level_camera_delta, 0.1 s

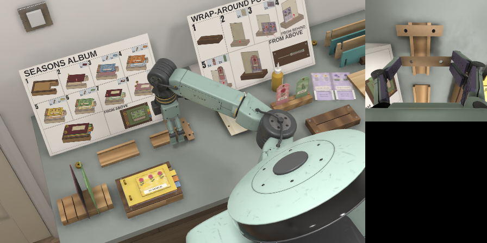R -152 1278 1067, 0 100 0, 35 0 -94, 100. Base. Camera 1337, -7 76 65, 100 9 0

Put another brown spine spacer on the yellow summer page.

R481465467500500500490
